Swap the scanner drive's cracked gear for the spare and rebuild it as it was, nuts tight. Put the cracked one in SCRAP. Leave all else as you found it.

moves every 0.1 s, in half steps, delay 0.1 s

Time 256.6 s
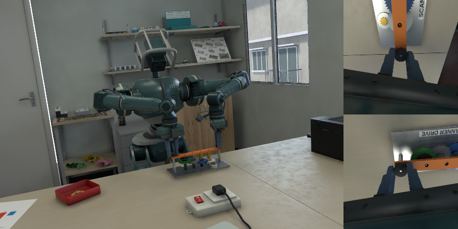C510 R492599567500600500599500516024e419535587 L544599584500600500525500597023e586534646

R501500499499616501500 L494500503501616501500
R501500499499616501500 L494500503501616501500e500502500
R501500499500600503500e507488502 L494500503500600500500
R500500497500574503500 L496500504500574500500
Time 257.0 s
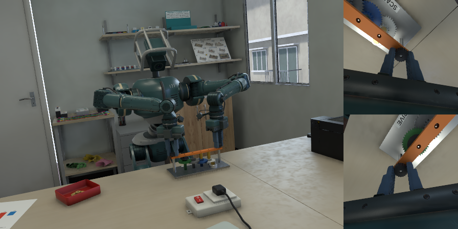C510 R492599567500600500580500441024e420533587 L543599584500600499586500551023e586535646

R499500499501556501500 L496500504500556500500
R499500499500550500500 L496500504501550499500
R499500499499536501500 L496500504501538499500
R500500500499518501500 L496500504503520500500
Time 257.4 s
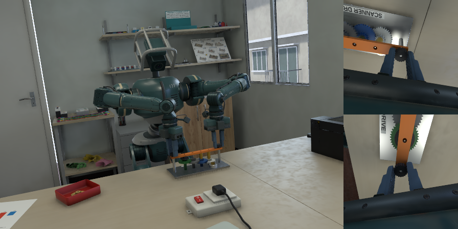C510 R492599567500600500557500418024e420532587 L543599584500600499598500521023e586536645

hold
R501500499500502500500
hold
hold
R500500500500510500500 L497500505500510500500
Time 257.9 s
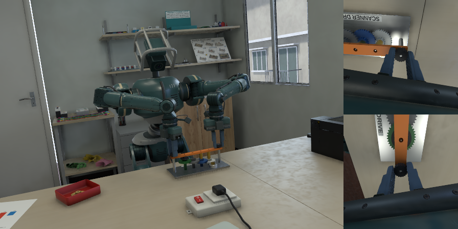C510 R492599567500600500554500416024e420532587 L543599584500600500599500516023e586536645

R500500500500524500500 L497500505500524500500
R500500500500526500500 L497500505503526500500
L498500504503516500500
hold
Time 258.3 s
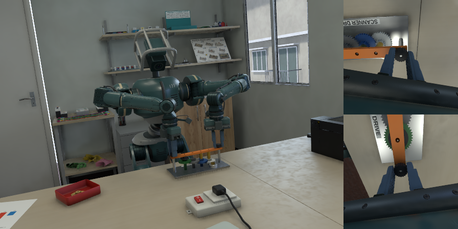C510 R492599567500600500543500410024e420532587 L543599584500600499600500504023e586536645

hold
L500500500500500500500
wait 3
R500500500500502500513 L500500500500500500515
hold
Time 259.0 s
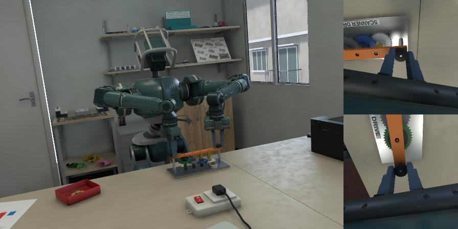C510 R492599567500600500543500410025e420532587 L543599584500600499600500504023e586536645

hold
hold
R500496500500498500500 L500496500
R497474500500492500500 L501474504500496500500
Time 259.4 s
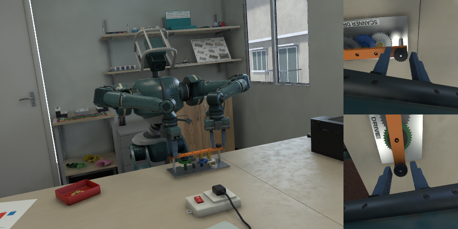C510 R492599567500600500542500409037e420532587 L543599584500600499600500503038e586536645

R493446501500484500522 L504448510501488499522
R471426510500470500500 L517426528500472500500
R445418517501458499500 L536418546500460500500
R418424522500450500500 L551424567500454500500e546462569
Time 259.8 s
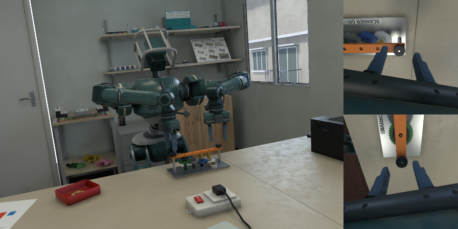C510 R488588568500600500556500417056e413526589 L546587587500600499599500517060e590530651

R408436526500448500500 L557438575501454501500e548468581
R412454525501450501500 L555454571501456501500
R425468521501452501500 L549468561503458500500
R454484514501468501500 L529484538501470499500
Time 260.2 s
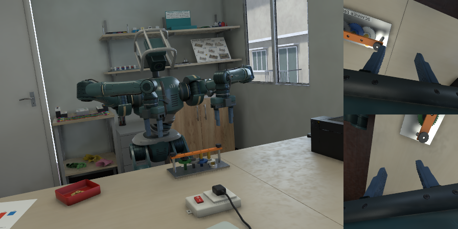C510 R470575573500600500582500443059e395523594 L557575602500600499588501548060e599526667

L510494515
hold
hold
R500500500500500500500
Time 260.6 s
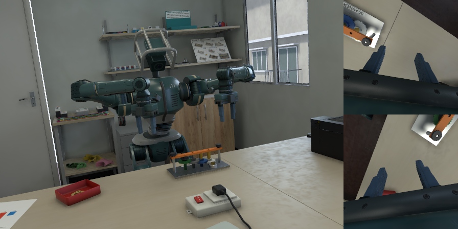C510 R466574575500600500587500451059e393523595 L559574605500600500583500556060e600526669

hold
hold
hold
hold
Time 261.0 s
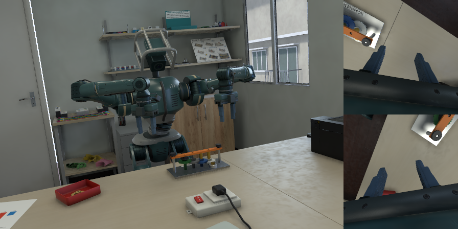C510 R466574575500600500587500451059e393523595 L559574605500600500583500556060e600526669

hold
hold
hold
hold
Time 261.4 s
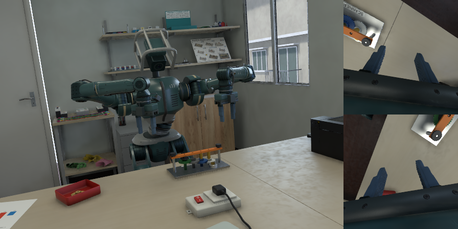C510 R466574575500600500587500451059e393523595 L559574605500600500583500556060e600526669

done
